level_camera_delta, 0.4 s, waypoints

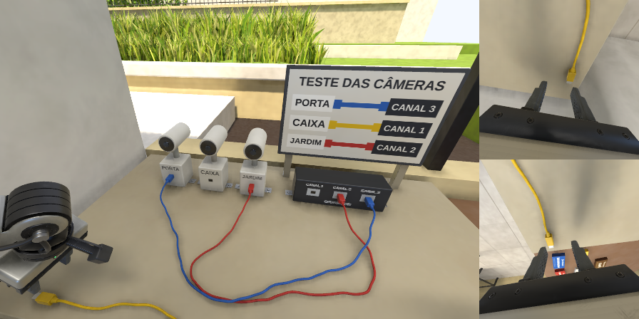R 507 382 89, 38 93 -3, 7 0 100, 47. L -360 382 233, -45 88 13, -27 0 -96, 47. Base. Camera 442, 0 50 86, 100 0 0

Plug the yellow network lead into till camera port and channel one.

R510503477500510500500 L493502480500488500500 B500500500
